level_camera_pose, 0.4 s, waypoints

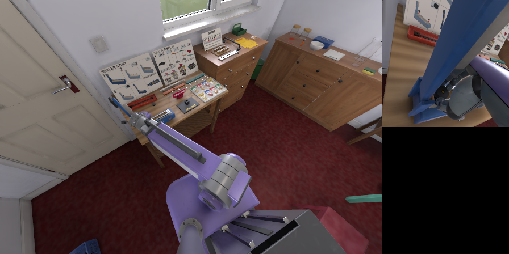R -330 740 524, -12 99 4, -3 -5 100, 19, tips 12 29 121, 24 64 123, 6 63 122, -8 29 69, -16 31 59. Base. Camera 831, 0 84 55, 100 0 0
R417685381488599504497495600019t500500500i500500500m500500500r500500500l500500500 B500500500

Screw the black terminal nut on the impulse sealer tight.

R417685381489599504490495599021t500499500i501502500m500502500r500501502l500500502
